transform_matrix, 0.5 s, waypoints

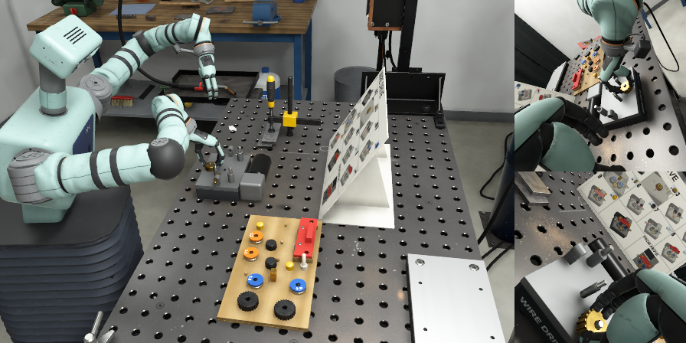R 472 43 66, 0 -6 -100, 99 -10 1, 21, tips 12 23 104, 17 56 105, 3 58 105. L 467 249 193, 0 0 -100, -36 93 0, 35, tips 13 -16 104, 18 -63 105, 3 -63 105. Camera 640 -1135 814, -2 83 -55, 100 -1 -5
right matrix: 0.103 0.995 0.005 0.472 0.993 -0.102 -0.061 0.043 -0.060 0.011 -0.998 0.066; gripper: 0.021; thumb: 0.012 0.023 0.104; index: 0.017 0.056 0.105; middle: 0.003 0.058 0.105
left matrix: -0.931 -0.364 -0.002 0.467 -0.364 0.931 -0.004 0.249 0.003 -0.004 -1.000 0.193; gripper: 0.035; thumb: 0.013 -0.016 0.104; index: 0.018 -0.063 0.105; middle: 0.003 -0.063 0.105

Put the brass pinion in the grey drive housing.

right matrix: 0.102 0.995 0.004 0.473 0.993 -0.101 -0.061 0.043 -0.060 0.010 -0.998 0.069; gripper: 0.024; thumb: 0.012 0.022 0.104; index: 0.018 0.058 0.105; middle: 0.003 0.060 0.105
left matrix: -0.931 -0.364 -0.002 0.468 -0.364 0.931 -0.004 0.248 0.003 -0.003 -1.000 0.192; thumb: 0.013 -0.015 0.104
